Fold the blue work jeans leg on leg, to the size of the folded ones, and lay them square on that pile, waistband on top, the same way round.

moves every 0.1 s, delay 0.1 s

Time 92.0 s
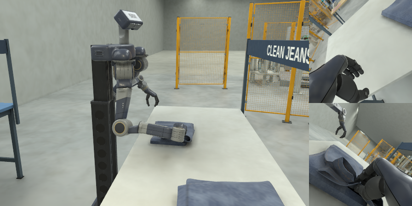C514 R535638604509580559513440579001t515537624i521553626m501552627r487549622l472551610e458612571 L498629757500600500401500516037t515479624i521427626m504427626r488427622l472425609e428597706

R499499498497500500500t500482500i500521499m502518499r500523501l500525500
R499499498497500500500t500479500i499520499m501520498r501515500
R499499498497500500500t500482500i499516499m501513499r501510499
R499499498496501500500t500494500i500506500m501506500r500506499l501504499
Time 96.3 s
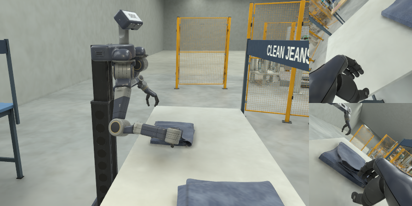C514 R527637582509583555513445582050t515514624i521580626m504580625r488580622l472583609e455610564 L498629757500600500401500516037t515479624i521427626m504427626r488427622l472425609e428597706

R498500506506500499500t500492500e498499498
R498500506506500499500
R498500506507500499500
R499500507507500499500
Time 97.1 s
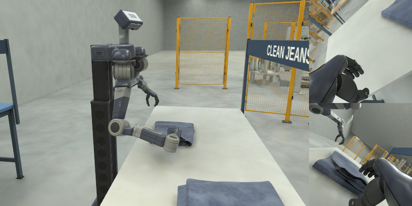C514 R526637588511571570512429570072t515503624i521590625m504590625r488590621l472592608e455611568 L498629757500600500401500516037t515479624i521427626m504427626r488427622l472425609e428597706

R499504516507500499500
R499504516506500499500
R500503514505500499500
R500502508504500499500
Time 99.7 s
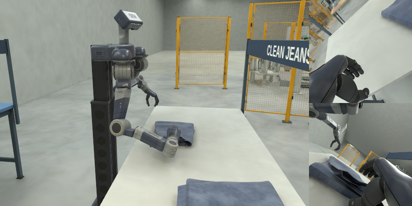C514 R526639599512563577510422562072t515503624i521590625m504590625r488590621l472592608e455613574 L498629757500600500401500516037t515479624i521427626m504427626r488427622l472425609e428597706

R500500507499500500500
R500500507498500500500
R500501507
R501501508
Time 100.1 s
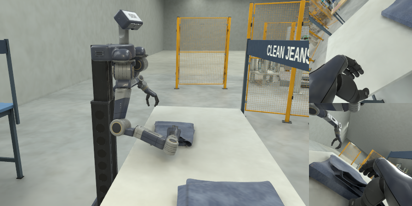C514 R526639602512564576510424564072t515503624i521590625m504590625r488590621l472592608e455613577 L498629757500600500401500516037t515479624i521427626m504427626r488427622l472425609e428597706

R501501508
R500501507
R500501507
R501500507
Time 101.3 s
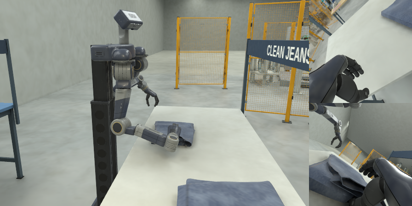C514 R528640612512565575510424564071t515504625i521590625m504590625r488590621l472592608e455614584 L498629757500600500401500516037t515479624i521427626m504427626r488427622l472425609e428597706

R500501507t500497500
R500501504
Rt500497499
hold
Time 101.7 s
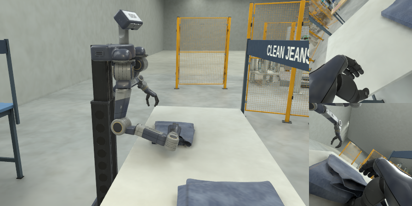C514 R528640613512565575510424564072t515504624i521590625m504590625r488590621l472592608e455614585 L498629757500600500401500516037t515479624i521427626m504427626r488427622l472425609e428597706

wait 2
Rt500498500
Rt500503501i500498500m500497500r500497500l500496501
R500501502497500500500t500512501i500490500m500489500r500489500l500485501
R500503502494500500500t500513500i500488500m500488500r500488500l500485501
R500502502492500501500t500511500i500489500m500488500r500488500l500489500
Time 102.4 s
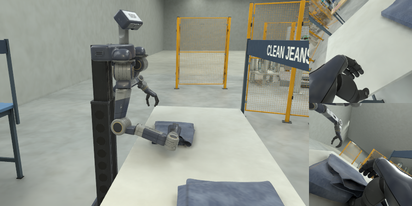C514 R528640613512567573510426567060t515509625i521584626m504583625r488583621l472582609e455615586 L498629757500600500401500516037t515479624i521427626m504427626r488427622l472425609e428597706

R500502502490500501500t500510500i500495500m500495500r500495500
R500502501490500501500t500504500i500495500m500495500r500495500l500498500
R499502501490500502500t500503500i500495500
R499502501490500502500t500504500
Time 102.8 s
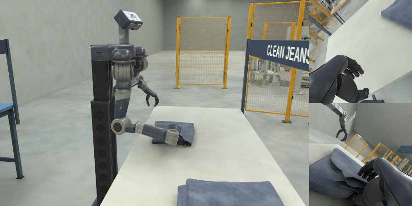C514 R528642614510578562512437577043t515517625i521575626m504574625r488575621l472575609e455615590 L498629757500600500401500516037t515479624i521427626m504427626r488427622l472425609e428597706

R500503501490500501500t501511498i500494499m500497499r500495500l500495500
R500503500490500501500t502526494i500488497m501493498r500494500
R499502500491500501500t503531491i499484496m501491498r500494500l500495500
R499502500491500501500t501519495i499489498r500496500l500496500
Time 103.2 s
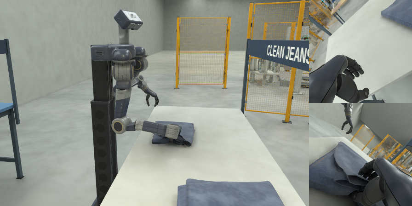C514 R528644613508587549513450585023t516530622i521568624m504569624r488569622l472571609e455615593 L498629757500600500401500516037t515479624i521427626m504427626r488427622l472425609e428597706

R500503500490500502500t500506499i500493499m500496500r500495500l500495500
R500503500489500502500t499502500i500494499r500495500l500495500
R500503500490500501500t499500500i500495499r500495500
R500502500493500501500t499499500i500496500m500497500l500498500
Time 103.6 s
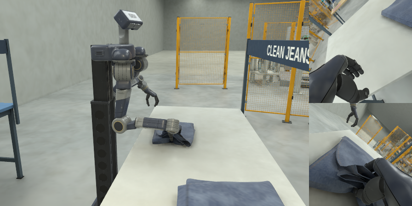C514 R528644613506593536514463592021t516531623i521567625m504568625r487565622l472565609e455615594 L498629757500600500401500516037t515479624i521427626m504427626r488427622l472425609e428597706

Rt499499500i500497500m500498500
R500503499t499499500i500498500l500499500
hold
Rt499499501
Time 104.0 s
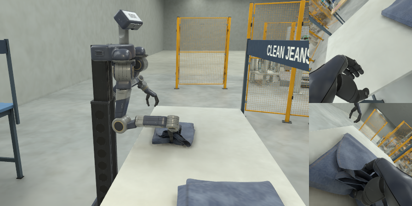C514 R528644613505595532514468593026t516526624i521567625m504567625r487563622l473563609e455615594 L498629757500600500401500516037t515479624i521427626m504427626r488427622l472425609e428597706

Ri500499500m500499500
hold
Rr500497499
Ri500498500m500498500l500499500
R500504498504500500500
R500504498508501499500
R500505498511501499500
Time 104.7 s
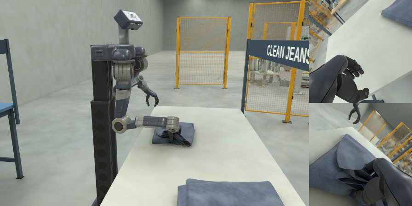C514 R528645613506593537515462591026t516527624i521567626m504567626r487563622l473562609e455615594 L498629757500600500401500516037t515479624i521427626m504427626r488427622l472425609e428597706

R500505498512500499500
R500504498508500499500r500497500
R500503499
hold
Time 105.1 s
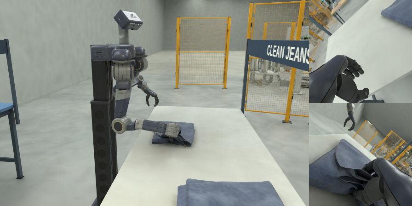C514 R528645613508588548514452587025t516527624i521567626m504567626r487562622l473562609e455615593 L498629757500600500401500516037t515479624i521427626m504427626r488427622l472425609e428597706

hold
hold
R501503501504500499500t500511498i500492498m500495499
R501504503510500499500t502525491i500484495m500491497
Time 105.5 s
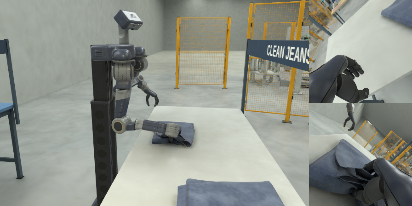C514 R528645613508587549514450586023t516528624i521566626m504566625r487562622l473562609e455615592 L498629757500600500401500516037t515479624i521427626m504427626r488427622l472425609e428597706

R501504503514500498500t504538482i499477491m500487495l500499500
R500503503514500498500t504538480i499476491m501487495r500497499l500498500
R500502502512500498500t504534482
R500501502510500499500m501487495l500498500
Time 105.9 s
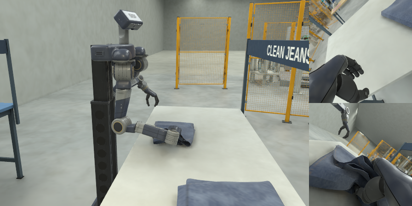C514 R529645615510575565512434574011t517538621i520564625m504563625r487561622l473561609e455615588 L498629757500600500401500516037t515479624i521427626m504427626r488427622l472425609e428597706

R500501502506501499500t504532483i500475490r501496499
Rt503533483m500486495r501495499l500498500
R500501502m500486494
Rt502534482i493476490m500485494r500495499l500498500
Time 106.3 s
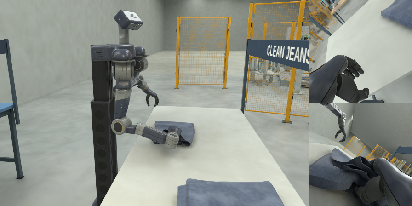C514 R529645616512572569512430571011t520537622i528562625m504563626r487560622l473559609e455615588 L498629757500600500401500516037t515479624i521427626m504427626r488427622l472425609e428597706

R499502501t501535481r500495499
Ri493475490
Ri496473489m501485494l500499500
Rt502535481r501492497
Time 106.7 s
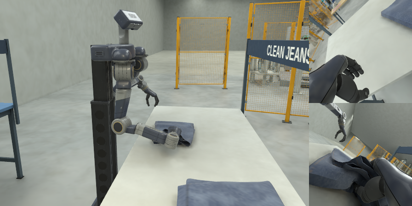C514 R529645616512572569511430571010t519538622i524563626m504563626r487559623l473557609e455615588 L498629757500600500401500516037t515479624i521427626m504427626r488427622l472425609e428597706

Rm501484494l500499500
hold
Ri499472488r501493497l500499500
Rt503536480m500485493
hold
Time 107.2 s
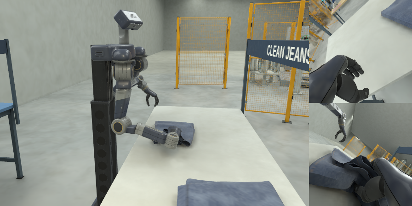C514 R529645616511572569511430571010t518538622i519563626m504561626r487557622l473556609e455615588 L498629757500600500401500516037t515479624i521427626m504427626r488427622l472425609e428597706

hold
Rt503536480
R500498500499500500500
R500491501497500501500l500499500
